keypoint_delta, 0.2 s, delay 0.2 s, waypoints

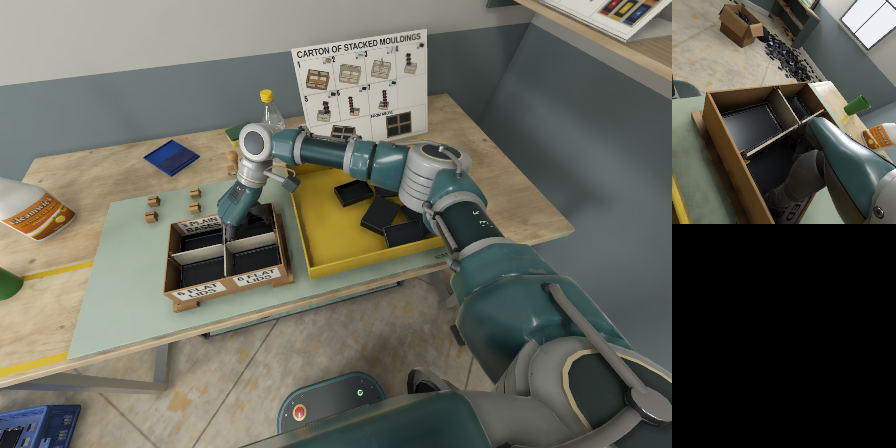R -204 522 332, 0 100 0, -70 0 -71, 55, tips 13 -4 125, 14 89 125, 6 43 74, -10 40 67, -21 39 60. Base. Camera 579, 0 83 56, 100 0 0

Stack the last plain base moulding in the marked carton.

R499488499490499489513500513t502510500i501492500r500500500l500500500 B500500499
